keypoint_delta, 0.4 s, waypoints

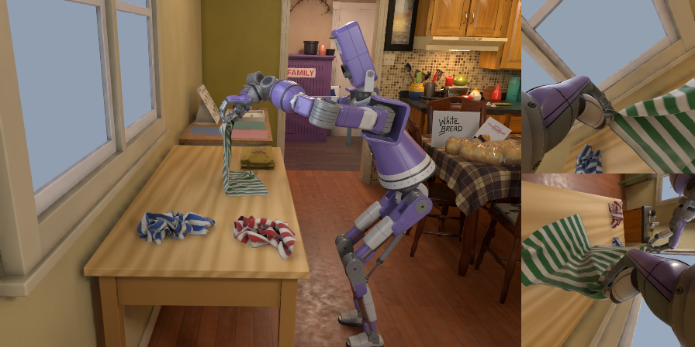R -120 363 2010, -68 73 -1, 20 18 -96, 0, tips 16 44 122, 21 57 125, 4 56 124, -12 52 122. L -131 321 1727, -41 91 -1, 91 41 1, 0, tips 15 -43 123, 21 -56 125, 4 -54 124, -12 -51 122. Base. Camera 1450, 1 30 95, 100 -2 0

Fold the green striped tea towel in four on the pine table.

R473540500489488500488488500t501508497i499492497m500498499r500500500 L465545499485495500486493500t502489496i499510496m500503499r500499500 B500500500
